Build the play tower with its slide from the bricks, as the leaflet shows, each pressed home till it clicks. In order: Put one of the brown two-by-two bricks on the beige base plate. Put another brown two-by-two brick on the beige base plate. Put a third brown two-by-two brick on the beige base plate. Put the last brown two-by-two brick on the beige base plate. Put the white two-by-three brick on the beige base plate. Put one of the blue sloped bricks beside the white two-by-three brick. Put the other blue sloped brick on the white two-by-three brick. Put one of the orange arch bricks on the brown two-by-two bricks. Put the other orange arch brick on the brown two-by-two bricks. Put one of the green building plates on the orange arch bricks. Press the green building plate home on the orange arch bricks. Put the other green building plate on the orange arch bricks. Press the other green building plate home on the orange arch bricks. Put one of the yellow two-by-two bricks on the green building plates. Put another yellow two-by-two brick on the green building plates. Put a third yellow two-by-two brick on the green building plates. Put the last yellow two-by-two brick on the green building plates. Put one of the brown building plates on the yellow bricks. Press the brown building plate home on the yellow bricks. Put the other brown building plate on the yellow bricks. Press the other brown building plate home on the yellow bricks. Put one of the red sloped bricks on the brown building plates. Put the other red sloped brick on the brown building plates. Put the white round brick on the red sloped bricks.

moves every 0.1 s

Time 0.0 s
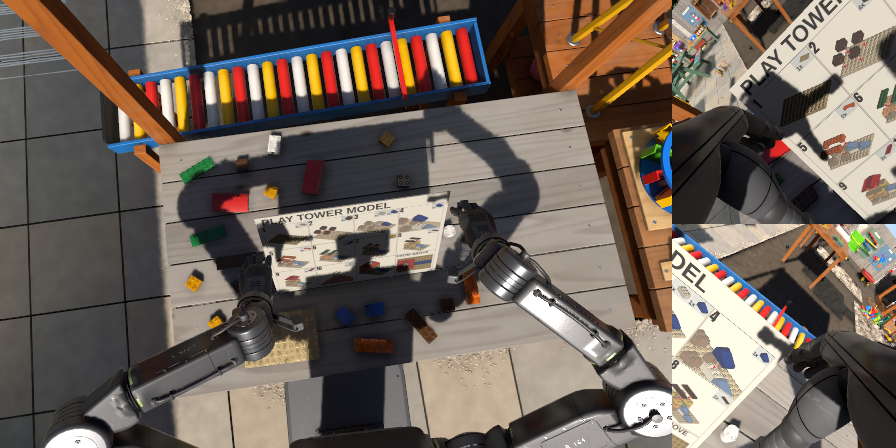C580 R567723287500600500489500599080t513490603i518589604m503590605r489590602l476588586e627686214 L468738262500600500511500401081t513510603i518411604m503410605r489410602l476412586e406682200

R500499499 L500499499
hold
Ri501500500r500491501l500498501
Rm501500500r500464495l502480506
Ri502500500m502500500r502447473l505455497
Rr502457456l506449473
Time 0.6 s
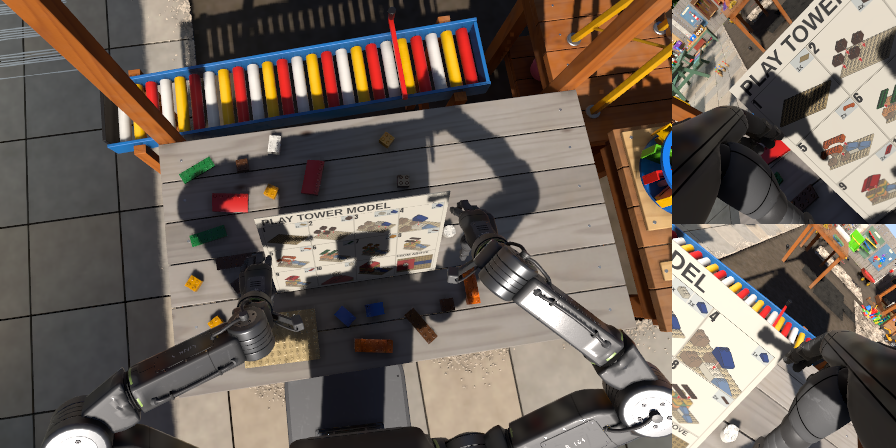C580 R567723287500600500489500599080t513490603i519589604m504590605r489553596l478565591e627686214 L468738262500600500511500401081t513510603i518411604m503410605r489410602l476412586e406682200

Rl503469461
Rl502490471
Rl500500486
Rr500501496
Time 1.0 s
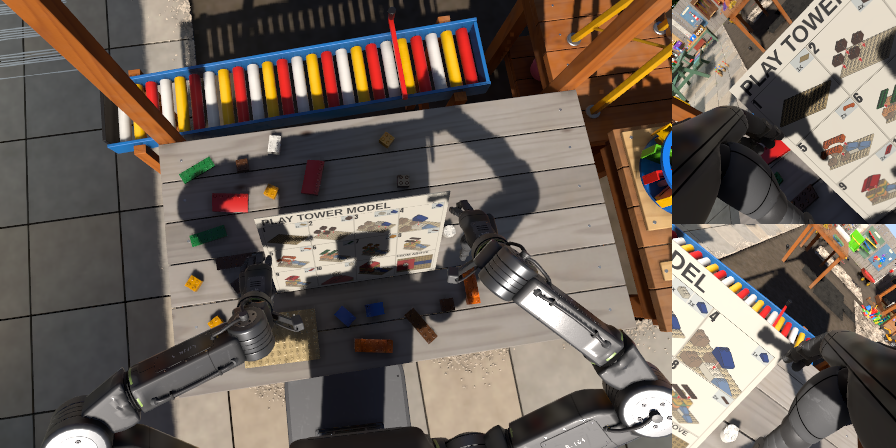C580 R567723287500600500489500599080t513489603i520589604m505590605r491533559l482532553e627686214 L468738262500600500511500401081t513510603i518411604m503410605r489410602l476412586e406682200

R495496498500498500500l500501498 L501493498500501500500
R488491498500495500500l500500499 L503483497500504500500
R481485497500492500500 L506471495500506500500
R476481496500490500500r500500499 L507463494500508500500
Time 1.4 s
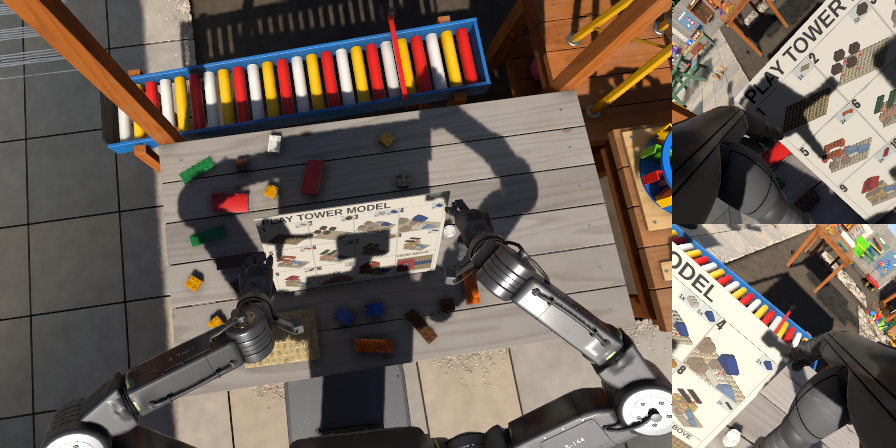C580 R563720286500600500484500599080t513489603i520589604m505590605r491534556l482533550e625684215 L469733262500600499507499400081t513510603i518411604m503410605r489410602l476412586e406680198

R475481496500490500500 L508459494500509500500
R476483496500490500500 L509457494500509500500e504488492
R482488497501492500500 L509460494500509500500e505488493
L508465495500508500500e504490494
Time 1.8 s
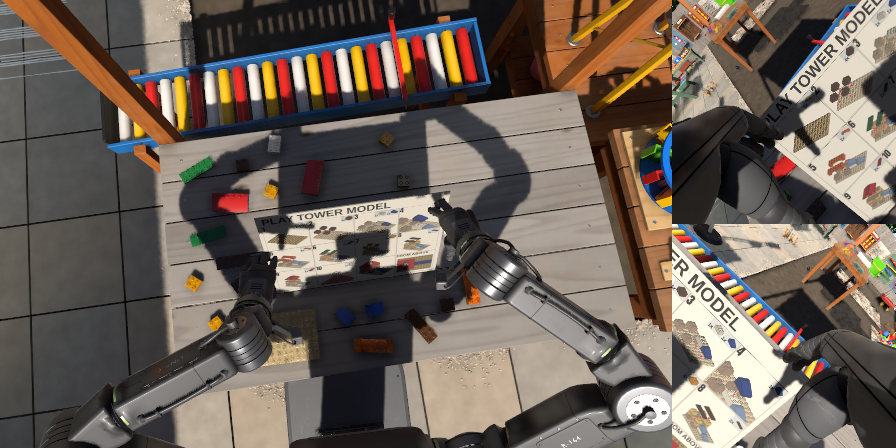C580 R556715285501600500473501596080t513489603i520589604m505590605r491534555l482532550e621681217 L472720260500600499498499400081t513510603i518411604m503410605r489410602l476412586e407676195

L506475496500506500500
L503486497
hold
hold
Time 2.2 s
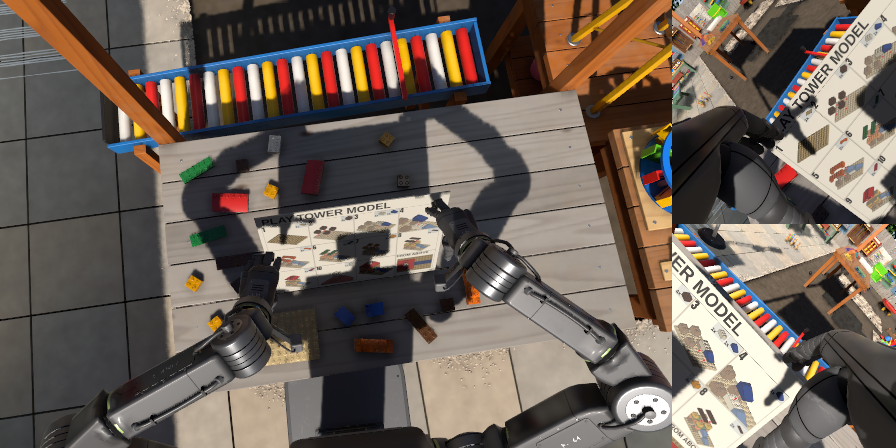C580 R554714285500600500471500596080t513489603i520589604m505590605r491534555l482532550e621681217 L474712259500600499491499400081t513510603i518411604m503410605r489410602l476412586e408675195

hold
L500500499
hold
hold
R500499498
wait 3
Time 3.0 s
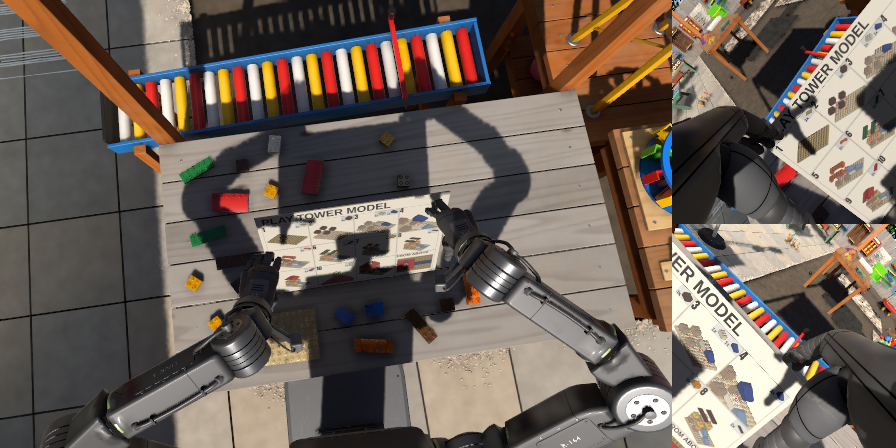C580 R554714285500600500471500596080t513489603i520589604m505590605r491534555l482532550e621681217 L474712259500600499491499400081t513510603i518411604m503410605r489410602l476412586e408675195

B501500499
B507502496
B518504489
B530506481
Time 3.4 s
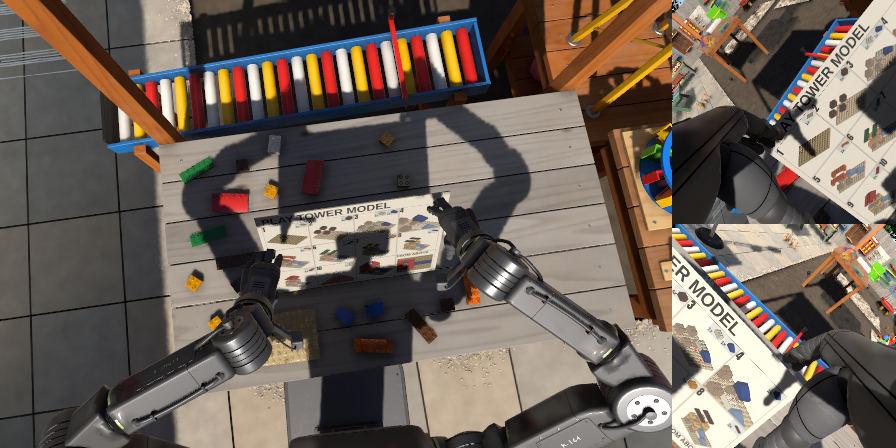C580 R556714287500600501473499596080t513489603i520589604m505590605r491534555l482532550e621681219 L474711262500600500490500401081t513510603i518411604m503410605r489410602l476412586e407675199

R499501504499500500500 B541508474
B549509470
R499500501 B553510467
B554511466
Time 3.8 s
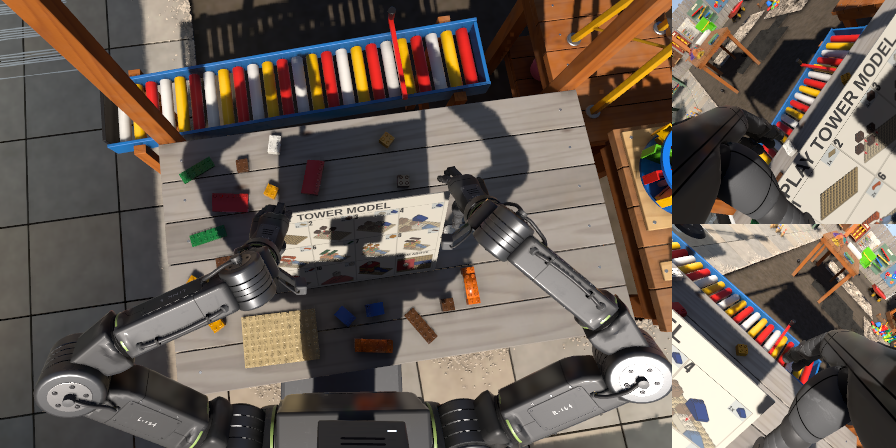C580 R561714304500600500481500598080t513489603i520589604m505590605r491534555l482532550e620681229 L478712286500600499481499402081t513510603i518411604m503410605r489410602l476412586e406675228

R500499497 B553510466
B549509469
B542508473
B533507479
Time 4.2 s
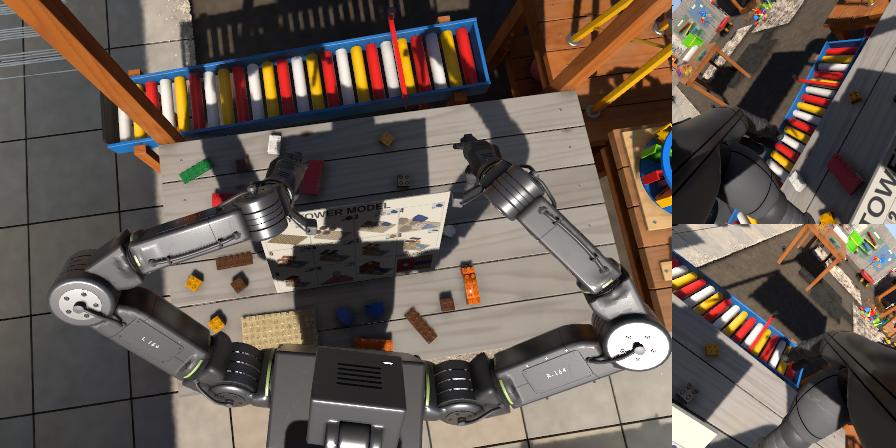C580 R569714320500600500490500600080t513489603i520589604m505590605r491534555l482532550e621681239 L484712310500600499472499404081t513510603i518411604m503410605r489410602l476412586e407675258

B522505486
B510502494
hold
hold
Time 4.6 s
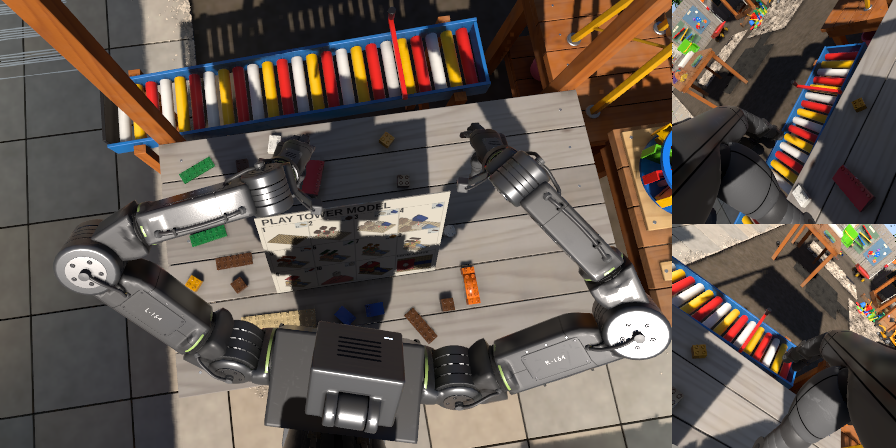C580 R571714323500600500493500600080t513489603i520589604m505590605r491534555l482532550e622681242 L486712316500600499470499405081t513510603i518411604m503410605r489410602l476412586e408675267

hold
hold
hold
hold
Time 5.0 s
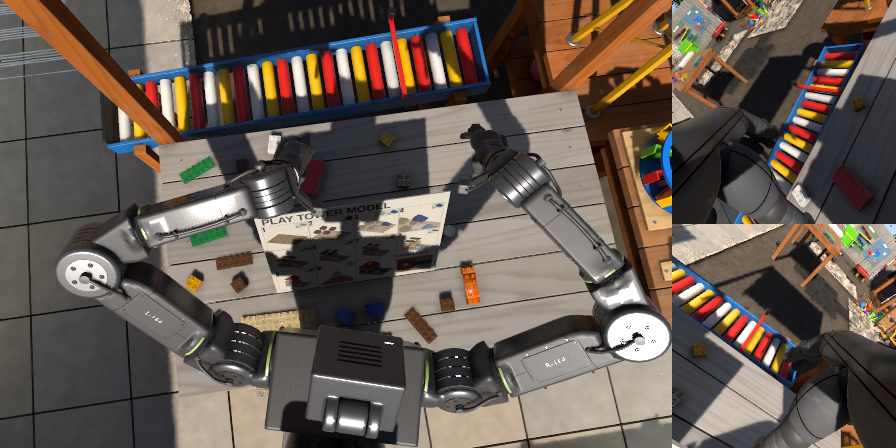C580 R571714324500600500493500600080t513489603i520589604m505590605r491534555l482532550e621681243 L487712316500600499470499405081t513510603i518411604m503410605r489410602l476412586e408675267

hold
R500512499500493500500t500502501i500495501m500498500
R500525501500486501500t500507501i500490501m500492500
R501535502500481501500t500511501i500486501m500488500 L500500500
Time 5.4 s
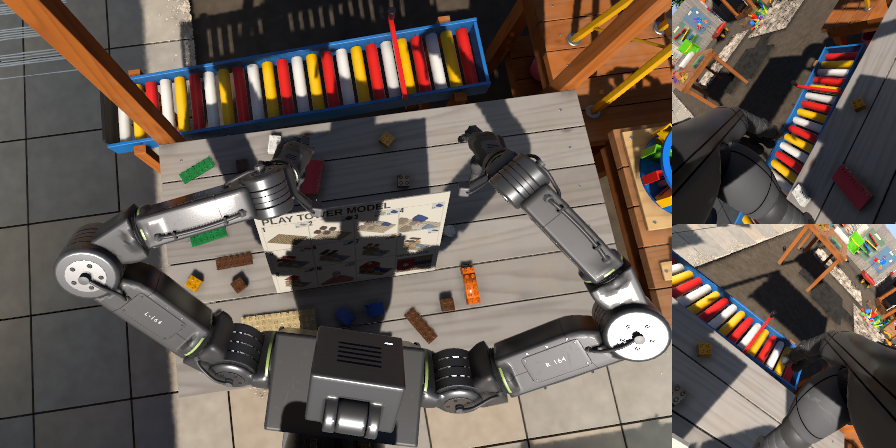C580 R571718324500600500485500599080t513492604i520583605m505587605r491534555l482532550e623683243 L486712315500600500470499405081t513510603i518411604m503410605r489410602l476412586e408675267

R501537502501479501500t500512501i500488500m500488500
R501537501501478501500t500512500i500489500m500488500
R500536501501477501500t500512500i500496500m500489500e508521503
R499536502501477501500t500504500i500496500m500495500e505519505
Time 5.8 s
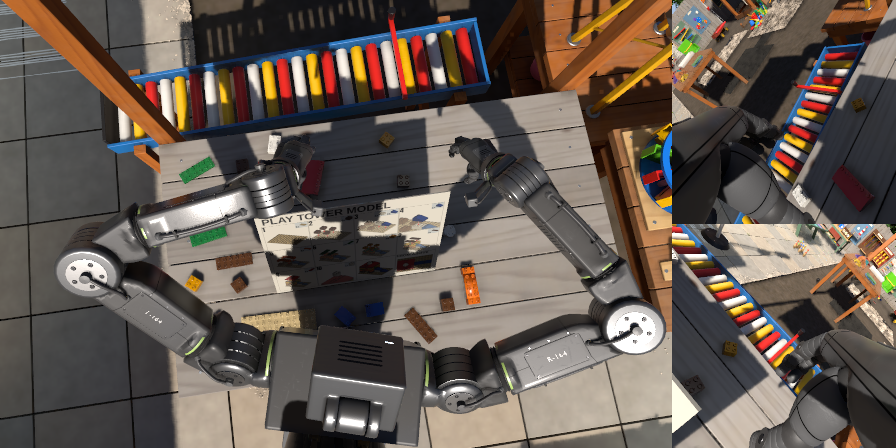C580 R571731325499600500459500591050t513507605i520569606m505571605r491534555l482532550e627692244 L487712316500600499470499405081t513510603i518411604m503410605r489410602l476412586e408675267

R498537502501477500500t500504500i500497500m500496500
R497538503500477500500t500504500
R497538503500477500500t501520497i499491499m500490498r500500498l501501498
R495539504501478500500t500501500i500499500m500499500r501500500l501500500
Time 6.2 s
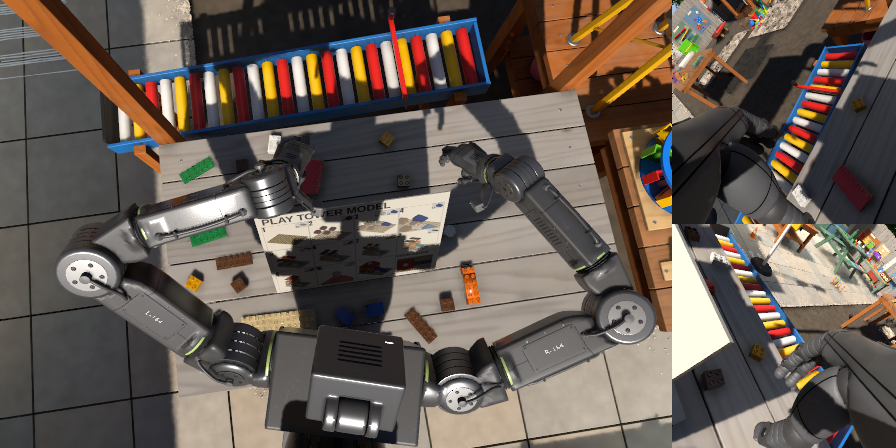C580 R571745326499600500435499576037t513515604i520565605m505565605r491534555l482533550e628699247 L487712316500600499470499405081t513510603i518411604m503410605r489410602l476412586e408675267

R493539504501478500500
R491539504501478499500i501504500r500500501e494516519
R489538504501477499500
R486537505501477499500t500499500i500501500
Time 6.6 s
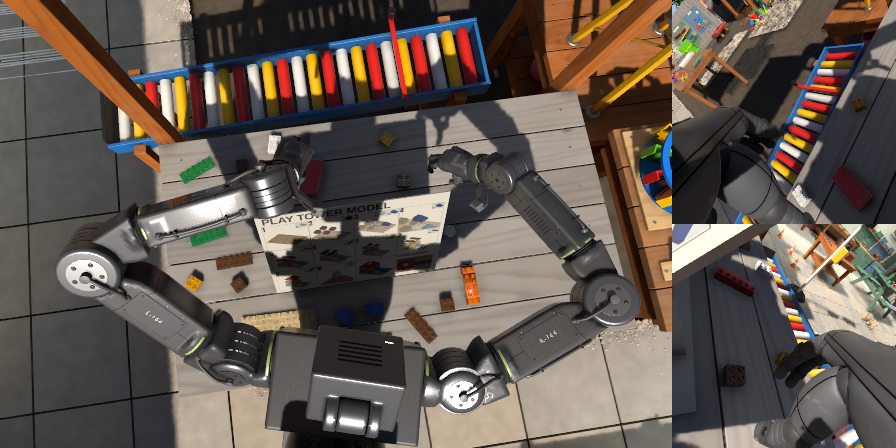C580 R568759328499600500417499555041t513512605i520566605m505567605r492534555l482532550e626705253 L487712316500600499470499405081t513510603i518411604m503410605r489410602l476412586e408675267

R483535506501477499500
R480532506501477499500
R477530505501477499500
R475527505501478500500
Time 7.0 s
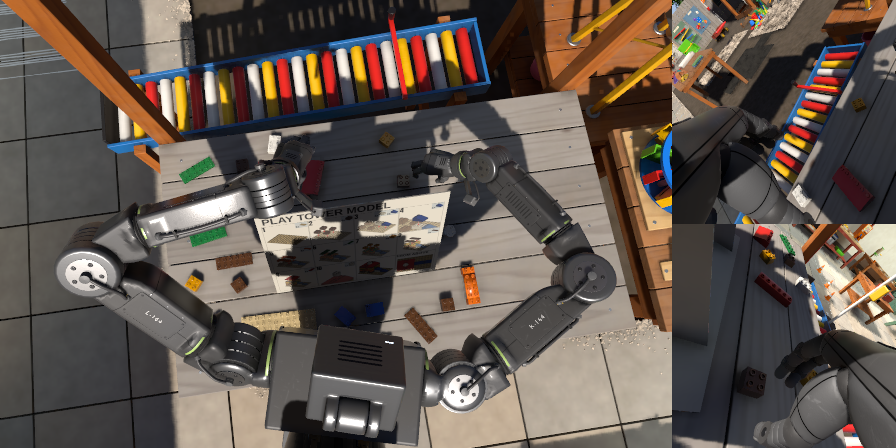C580 R562770330500600501406500533042t513512605i520567605m505567605r492534555l482532550e621713263 L487712316500600499470499405081t513510603i518411604m503410605r489410602l476412586e408675267

R474524505500478500500e476515528
R477521505500480500500
R482518504499483500500
R489511502500489500500
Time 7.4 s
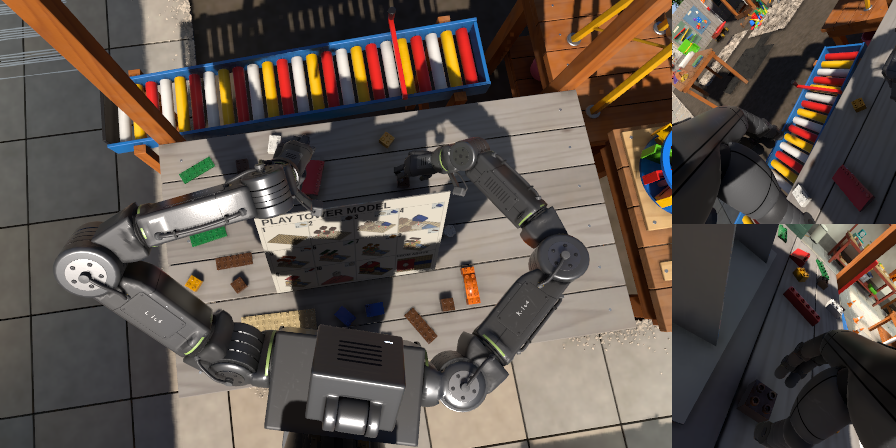C580 R553780332500600500400500504042t513512605i520567605m505567605r492534555l482532550e612718272 L487712316500600499470499405081t513510603i518411604m503410605r489410602l476412586e408675267

hold
R499500499
R500499499500500500500
hold
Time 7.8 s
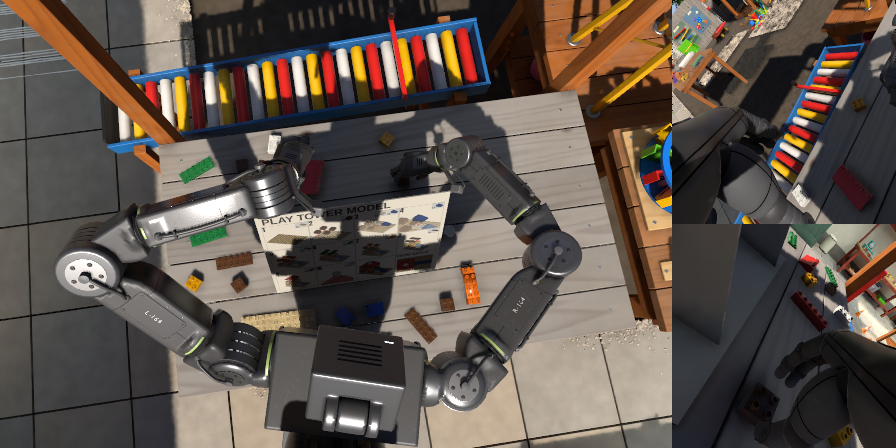C580 R552781332500600500400500500042t513512605i520567605m505567605r492534555l482532550e611719273 L487712315500600499470499405081t513510603i518411604m503410605r489410602l476412586e408675267

hold
R497504500500499500500
R495509500
R495515500
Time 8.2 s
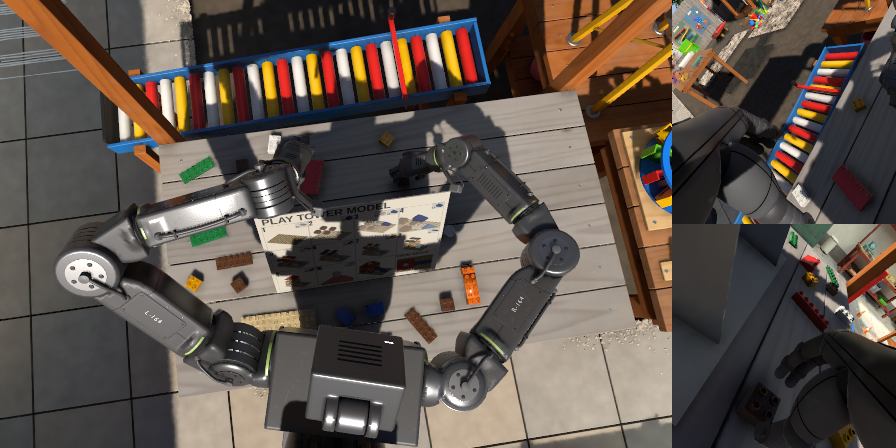C580 R551783333500600500400500499042t513512605i520567605m505567605r492534555l482532550e610720274 L487712316500600499470499405081t513510603i518411604m503410605r489410602l476412586e408675267

R497518500t500503500i500497500m500497500
R499516500t500505500i500495500m500495500
R500511499t500505500i500495500m500495500
R500505499t500505500i500495500m500495500
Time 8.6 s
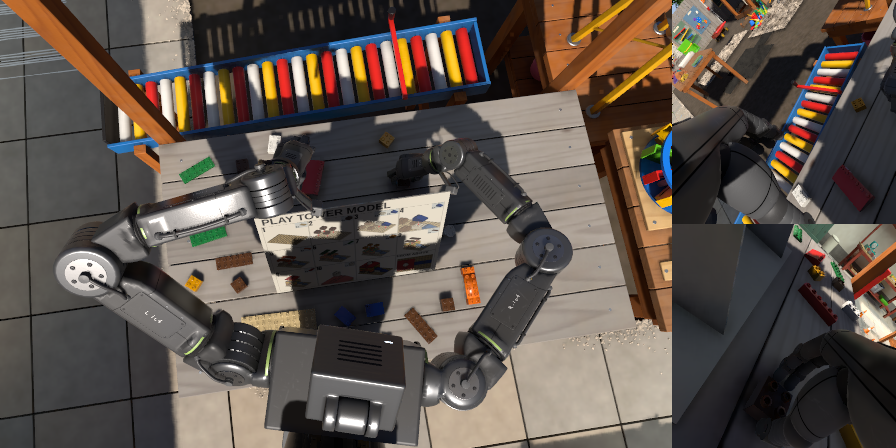C580 R550788333500600500400500499034t513516605i520563605m505562605r492534555l482532550e609724274 L487712316500600499470499405081t513510603i518411604m503410605r489410602l476412586e408675267

Rt500505500i500495500m500495500
Rt500504500i500495500m500495500
Rt500503499i500498499m500499499
Rt501510498i499496499m500496499r500500499l500501499
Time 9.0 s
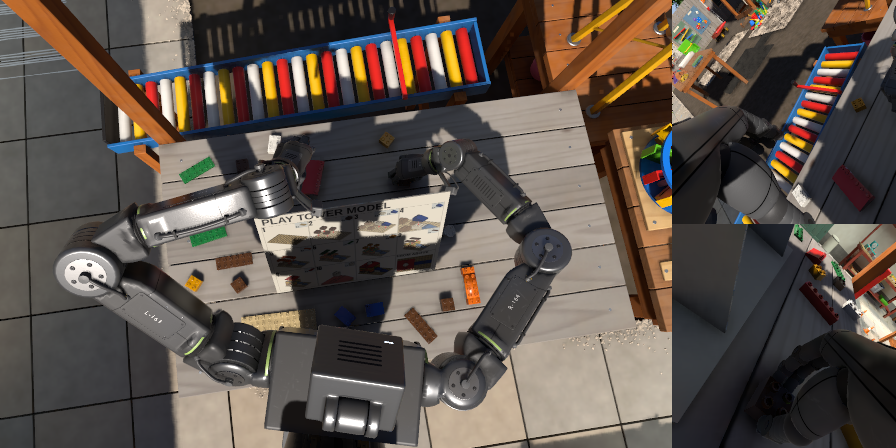C580 R550789333500600500400500499029t513517605i520559606m505559606r492534555l482532550e609724274 L486712316500600499470499405081t513510603i518411604m503410605r489410602l476412586e408675267

R500498499t501517495i499493498m500494497r500500497l500500498
R500488500t501519495i499491498m500492497
R500477502500499500500i499490498m500491497l501500498e498487503
R499466509500498500500r500500498l501500498
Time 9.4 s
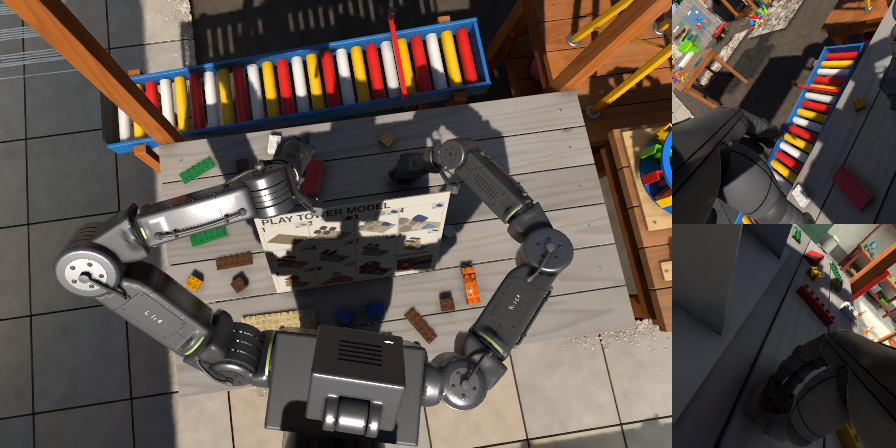C580 R550785333500600500400500499026t513520604i520559605m506559605r492534553l482533548e609722274 L487712316500600499470499405081t513510603i518411604m503410605r489410602l476412586e408675267

R498462515500496500500r500500498
R497459521500495500500t502518495r500500498l500500498
R497461522500495499500
R497465521500496500500m499491497r500500498l500500498
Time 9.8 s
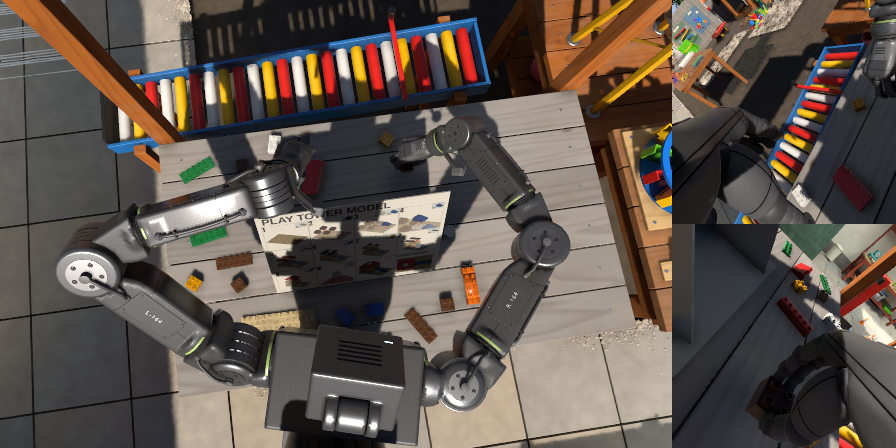C580 R550772340500600500400500493026t513520604i520559605m506559605r492533551l482533546e604717278 L487712316500600499470499405081t513510603i518411604m503410605r489410602l476412586e408675267

R498471517500496500500
R499482510
Rr500501498l500501499
hold
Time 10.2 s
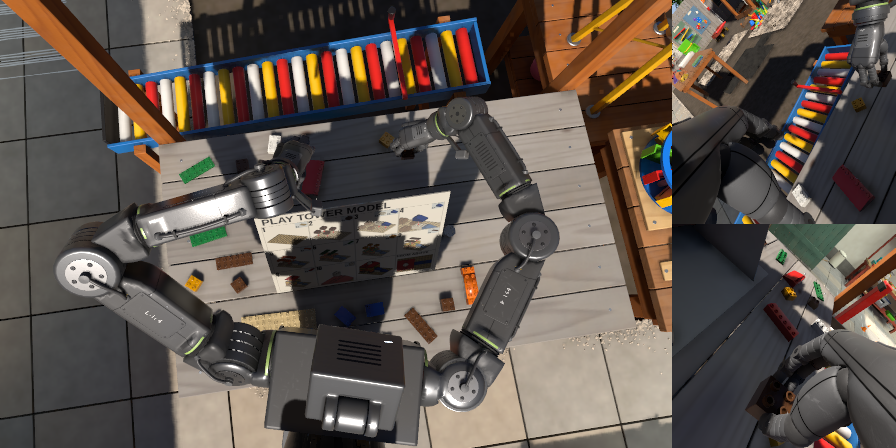C580 R549764345500600499401500490026t513520604i520559605m505559605r492534549l482533544e598715282 L486712316500600499470499405081t513510603i518411604m503410605r489410602l476412586e408675267

R500499499
hold
hold
R500497499r499501499l500501499e498494501 L500497499e501497501
R500492499e498490501 L500492499e501492501
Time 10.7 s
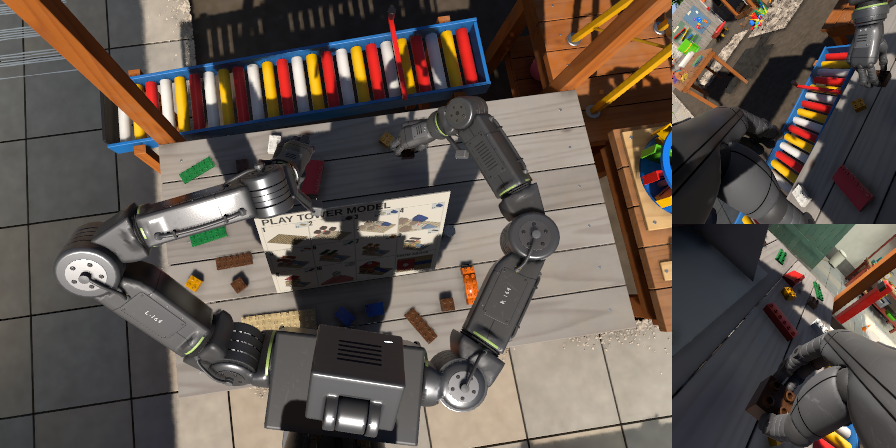C580 R549764345500600500401500490026t513520604i520559605m505559605r492535547l482534543e598714282 L486711316500600499470499405081t513510603i518411604m503410605r489410602l476412586e408675267

R500485499e498484501 L500486499e501486501
R500480498e498481501 L500480498e501481502
R500474498e499477501 L500474498e501477501
R500469499e499475501 L500469499e501474501
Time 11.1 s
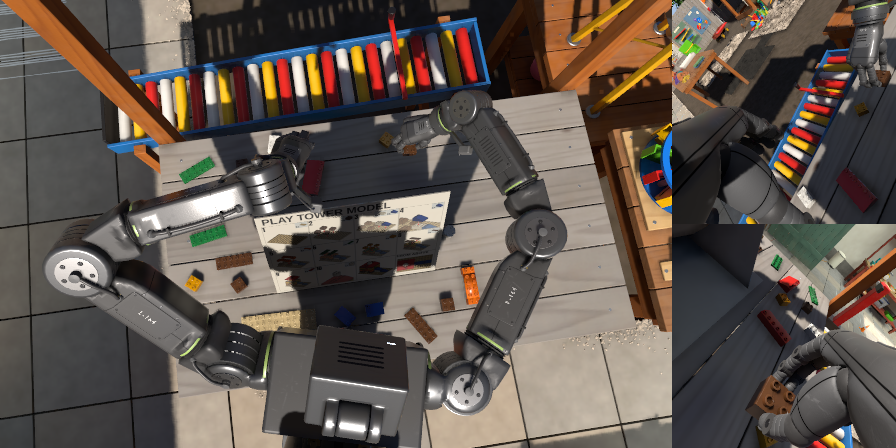C580 R549756345500600500401500490026t513520604i520559605m505559605r491535547l482535543e598707282 L486704316500600499470499405081t513510603i518411604m503410605r489410602l476412586e408669267

R500469499e498474501 L500469499e502473501
R500471499e498473501 L500470499e501473501
R500473499e498474501 L500473499e501474501
R500474499e498475501 L500473499e501475501
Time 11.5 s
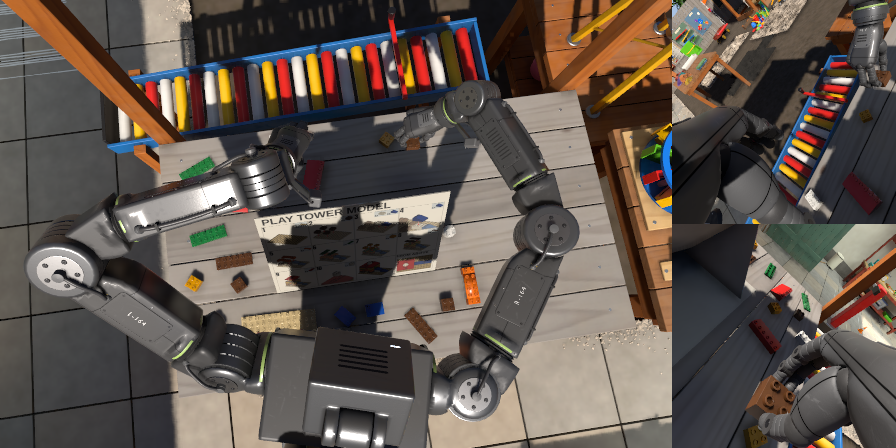C580 R549746345500600500401500490026t513520604i520559605m505559605r491535547l482535543e598697282 L486693316500600499470499405081t513510603i518411604m503410605r489410602l476412586e408659267

R500475499e499477501 L500475499e501476501
R500476498e499477501 L500476499e501476502
R500475498e499476501 L500476498e501475502
R500474499e498475501 L500475498e501474501
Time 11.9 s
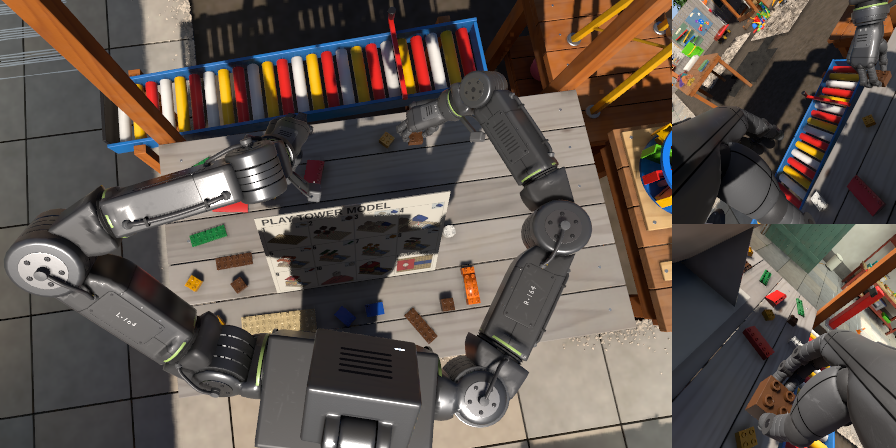C580 R549737345500600500401500490026t513520604i520559605m505559605r491535547l482535543e598689281 L486685316500600499470499405081t513510603i518411604m503410605r489410602l476412586e408650267

R500473499e498475501 L500474498e501474501
R500473499e498475501 L500473499e501474501
R500474498e499475501 L500474499e501475502
R501474498e498475501 L500473499e501475502
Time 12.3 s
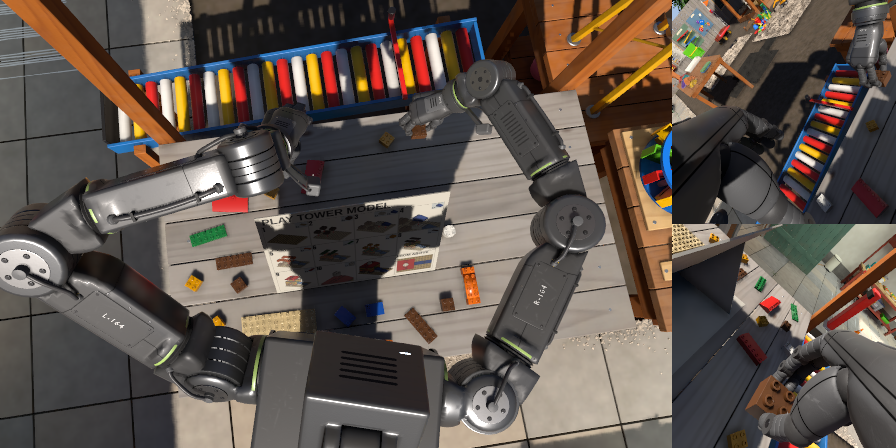C580 R549727345500600500401500490026t513520604i520559605m505559605r491535547l482535543e598679281 L486675316500600499470499405081t513510603i518411604m503410605r489410602l476412586e408640267

R500475499e498475501 L500474499e501475501
R500474499e498476501 L500474499e501475501
R500474499e498476501 L500475498e501475501
R500474498e498476501 L500475498e501475502
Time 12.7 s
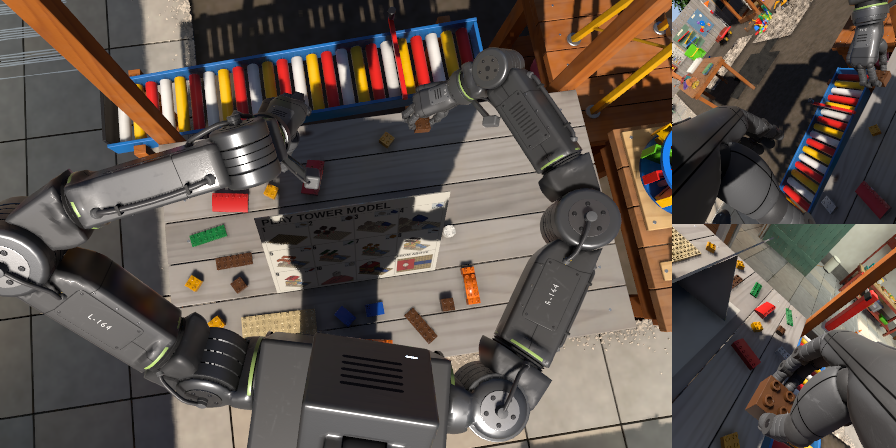C580 R549718345500600500401500490026t513520604i520559605m505559605r491535547l482535543e598670281 L486666316500600499470499405081t513510603i518411604m503410605r489410602l476412586e408631266

R500475498e498476501 L500475498e501475502
R500479498e498477501 L500478499e501476502
R500484499e498482501 L500483499e501480502
R500490499 L500490499e501487502
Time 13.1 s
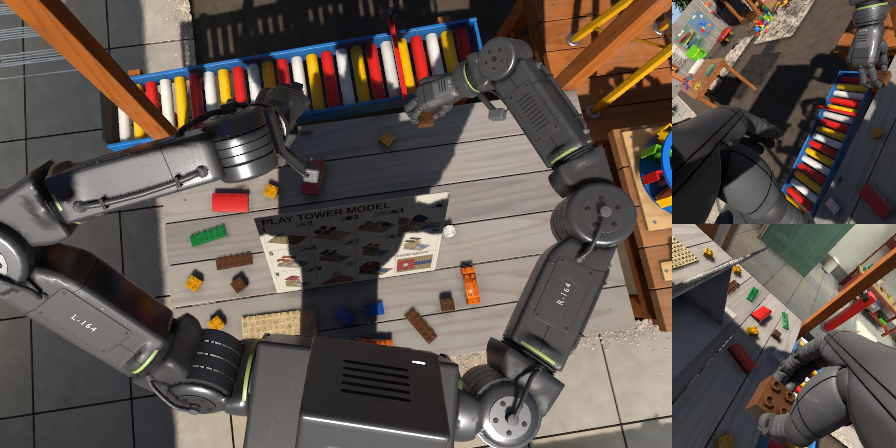C580 R549712345500600500401500490026t513520604i520559605m505559605r491535547l482535543e598662281 L486659316500600499470499405081t513510603i518411604m503410605r489410602l476412586e408623267

hold
hold
hold
R494498485
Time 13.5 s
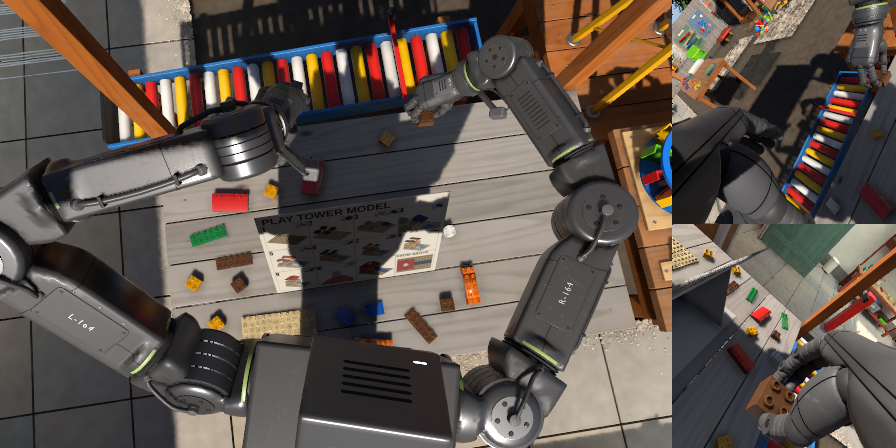C580 R549711345500600500401500490026t513520604i520559605m505559605r491535547l482535543e598660282 L486659316500600499470499405081t513510603i518411604m503410605r489410602l476412586e408621267

R488498470
R483499455500499500500
R480499447e526493481
R477499440e525490479
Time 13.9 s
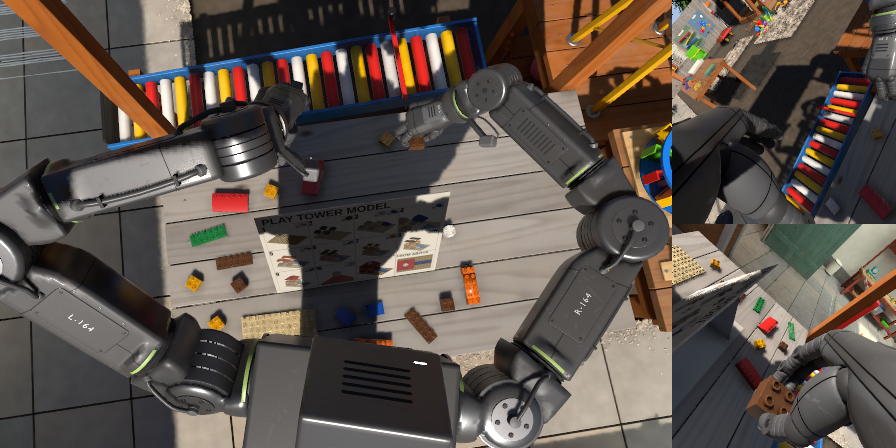C580 R543711330500600500401500489026t513520604i520559605m505559605r491535547l482535543e607659276 L486659316500600499470499405081t513510603i518411604m503410605r489410602l476412586e408621267

R476500437e522489480
R474505436e517491483
R472511438
R471520440
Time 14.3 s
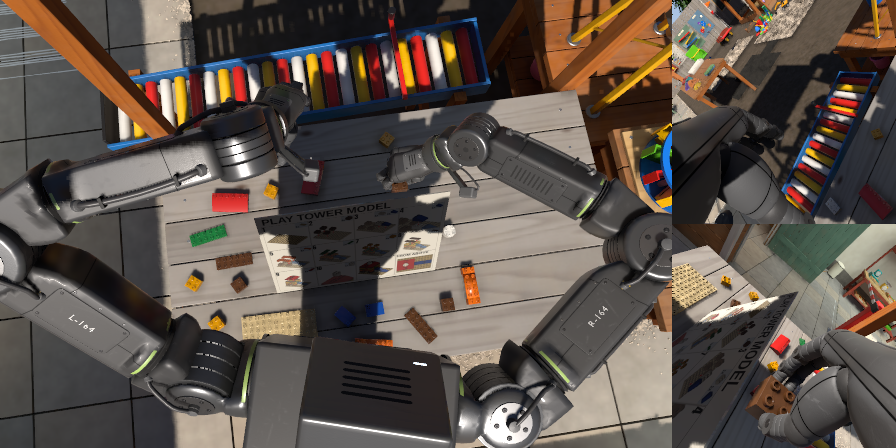C580 R534714308501600500401501489026t513520604i520559605m505559605r491535547l482535543e614655269 L486659316500600499470499405081t513510603i518411604m503410605r489410602l476412586e408622267

R470526444500500500500
R469533447e492500508
R468536450500499500500e484499515
R468540453e477500521
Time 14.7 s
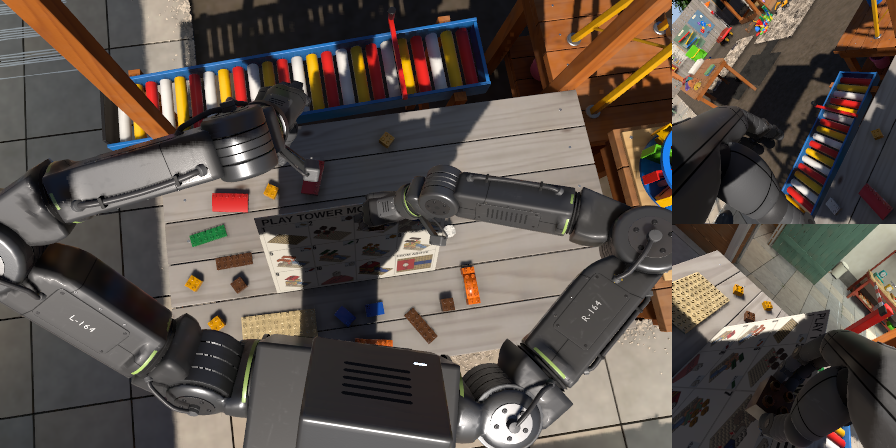C580 R523726290501600501401501489026t513520604i520559605m505559605r491535547l482535543e611655271 L487659316500600499470499405081t513510603i518411604m503410605r489410602l476412586e408622267

R469541455e469504525
R469543456e468515526
R470543455e473536522
R470543455e478556516 Le501503501
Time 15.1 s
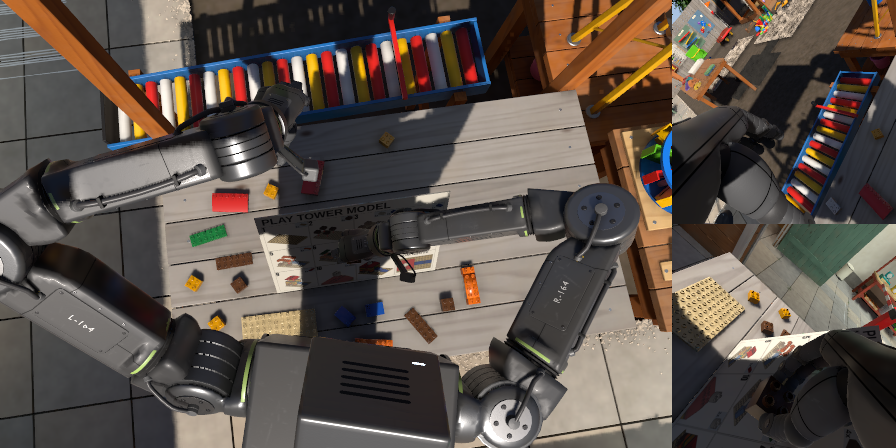C580 R512742274501600500401501488026t513520604i520559605m505559605r491535547l482535543e601660280 L486659316500600499470499405081t513510603i518411604m503410605r489410602l476412586e408622267

R471543456501500501500e481568509
R472544457
R472545458501501502500
R473546458
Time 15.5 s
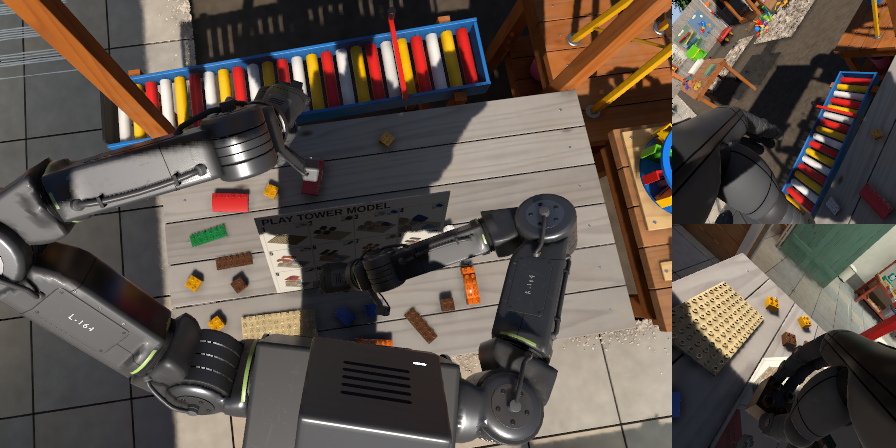C580 R502758259500600500401500488026t513520604i520559605m505559605r491535547l482535543e593685282 L486659316500600499470499405081t513510603i518411604m503410605r489410602l476412586e408622267

R474546459
R476544461500501501500
R478542463
R481538468
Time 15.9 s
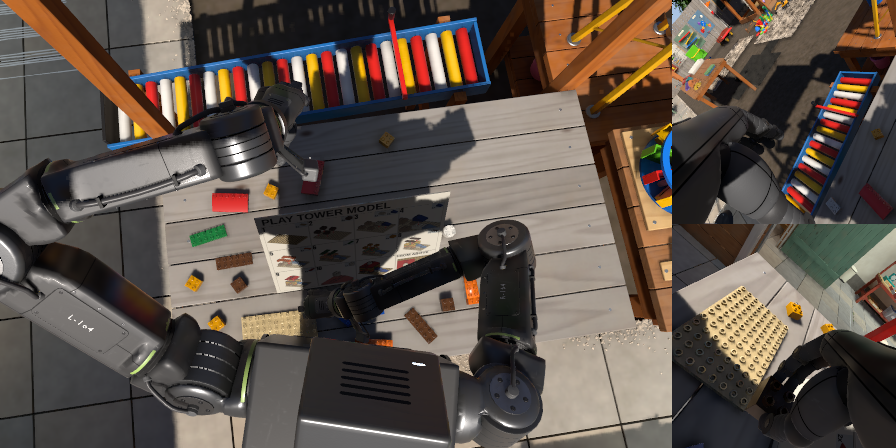C580 R493773245499600500401499489026t513520604i520559605m505559605r491535547l482535543e584707275 L486659316500600499470499405081t513510603i518411604m503410605r489410602l476412586e408622267

R484534473
R489529481500499499500
R494524487500498499500
R497515493
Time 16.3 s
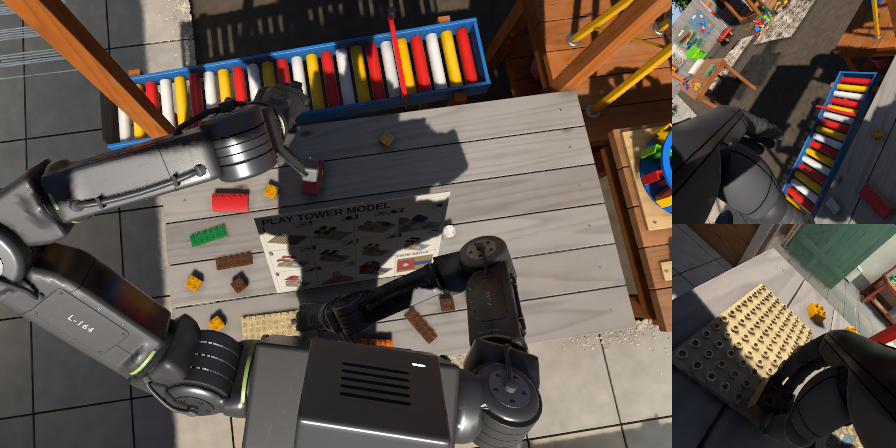C580 R489783239500600500401500488026t513520604i520559605m505559605r491535547l482535543e579717269 L486659316500600499470499405081t513510603i518411604m503410605r489410602l476412586e408622267

hold
R501502499501500500500
Re499497503
hold
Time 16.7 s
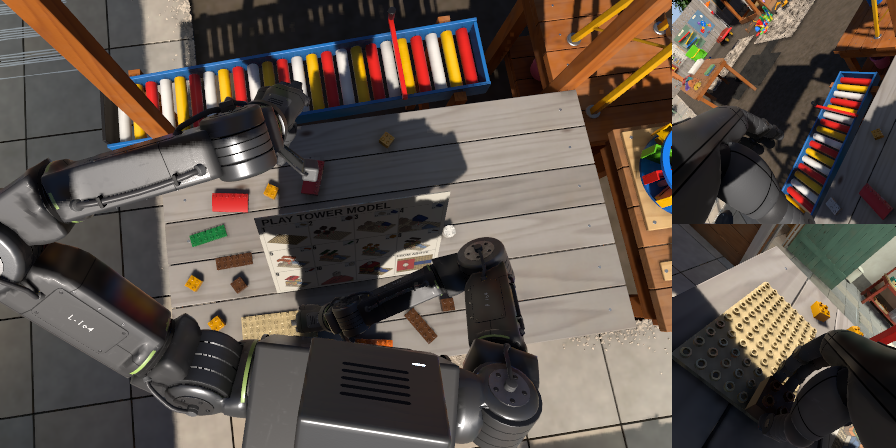C580 R489785238500600500401500488026t513520604i520559605m505559605r491535547l482535543e578718268 L486659316500600499470499405081t513510603i518411604m503410605r489410602l476412586e408622267

hold
R500499500
hold
R498499501499499500500e500500501
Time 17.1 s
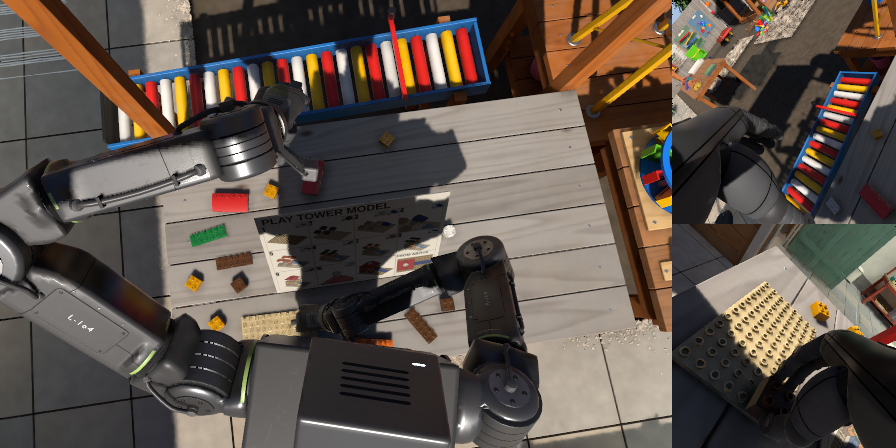C580 R489785238500600500401500488026t513520604i520559605m505559605r491535547l482535543e577718269 L486659316500600499470499405081t513510603i518411604m503410605r489410602l476412586e408622267

R497499502498499501500e499500500
R497500501e500502498
R498501500499499501500e502503496
R500503500
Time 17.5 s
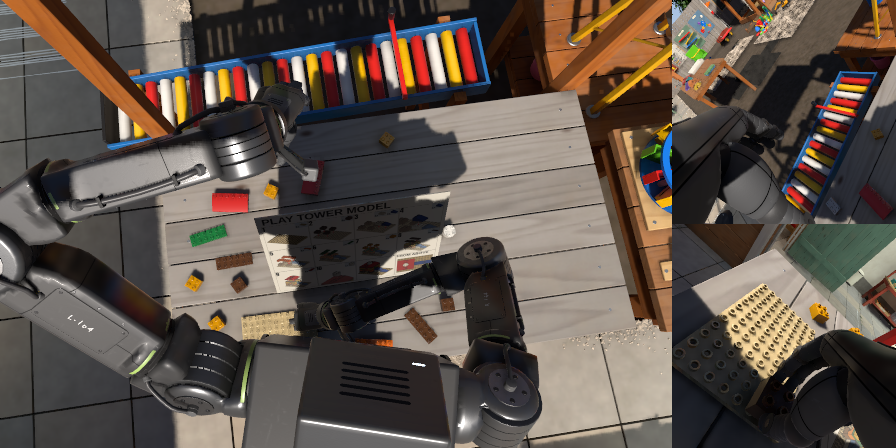C580 R488785239499600498401499486026t513520604i520559605m505559605r491535547l482535543e577718268 L486659316500600499470499405081t513510603i518411604m503410605r489410602l476412586e408622267

R501503499
R501504499
R501504499
R500503499
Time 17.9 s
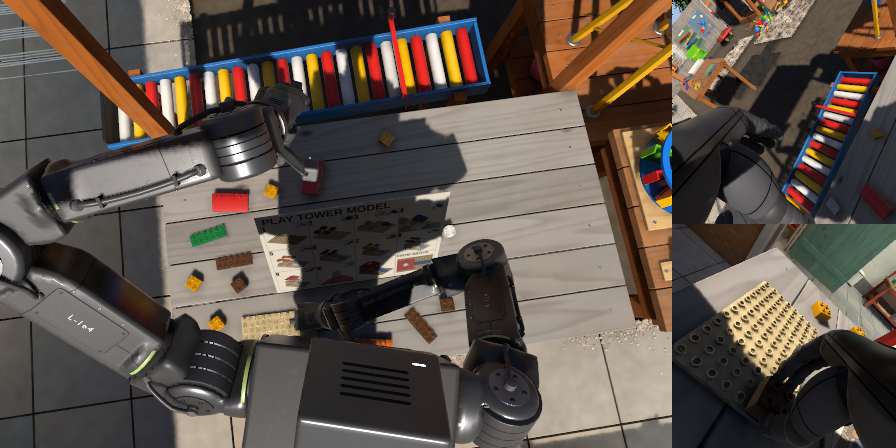C580 R488786239499600498401499486026t513520604i520559605m505559605r491535547l482535543e578719267 L486659316500600499470499405081t513510603i518411604m503410605r489410602l476412586e408622267

Rt501517495i499490497r500501500
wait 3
R501500499
hold
R502501499
hold
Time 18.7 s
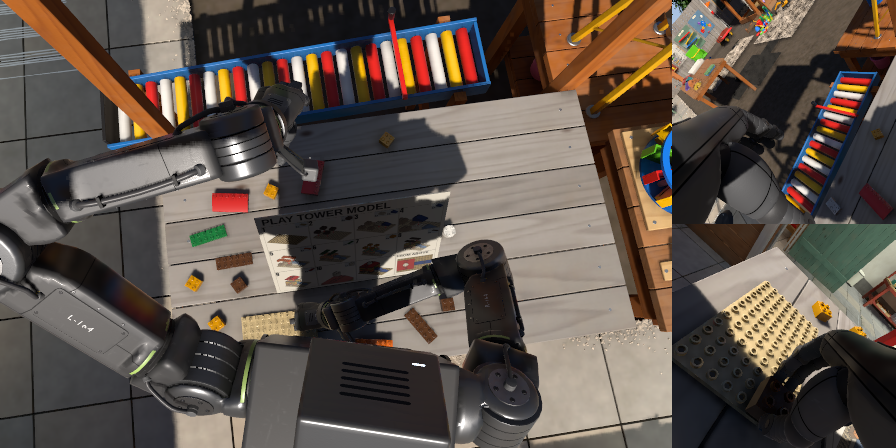C580 R488787239499600498401499486026t513519604i520558605m505558605r491536547l482535543e578719267 L486659316500600499470499405081t513510603i518411604m503410605r489410602l476412586e408622267

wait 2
R501503500t503529490i499485496m500487496
R500506500t505541479i498478491m499480491l500500501
R501508500t505542478i497477491m499479490
R501509500t505543477
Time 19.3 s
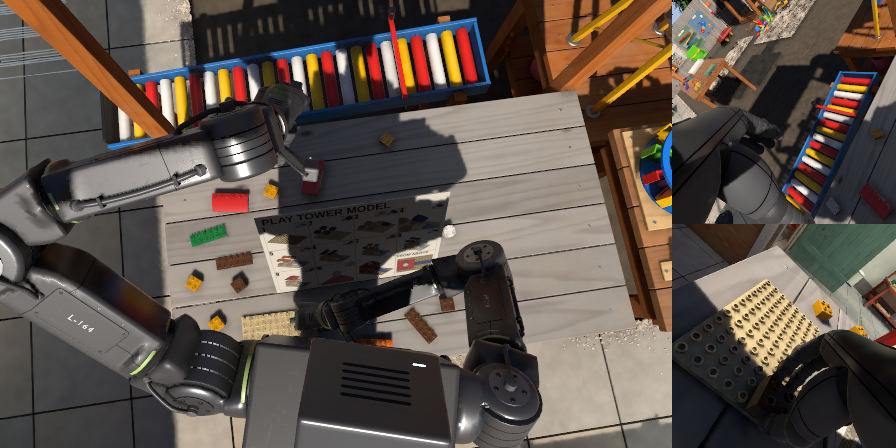C580 R488788239499600498401499486025t513520604i520558605m504558605r491536547l481535543e578720267 L486659316500600499470499405081t513510603i518411604m503410605r489410602l476412586e408622267

Rl500500499
Ri499477491
L500500500
hold
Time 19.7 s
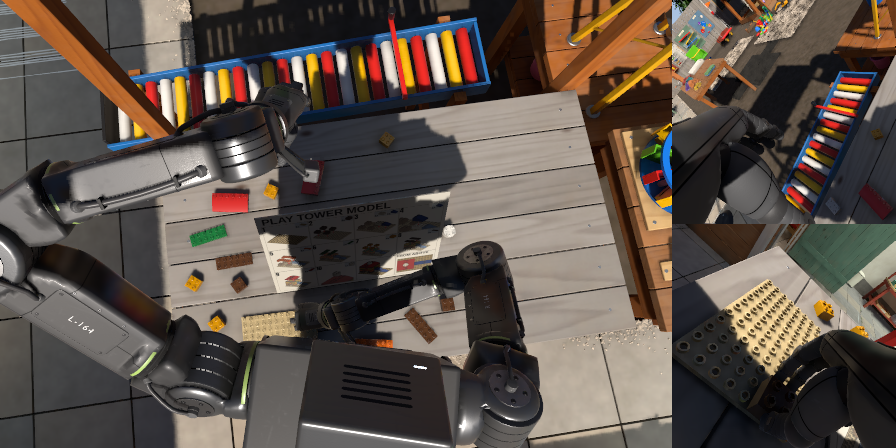C580 R488788239499600498401499486025t512520604i520558605m504558604r491536547l481535543e577720267 L486659315500600499470499405081t513510603i518411604m503410605r489410602l476412586e408622267

hold
R501502500
R501500500t504534485i497483494m501484493
R501499500t501513497i499494499m500494498
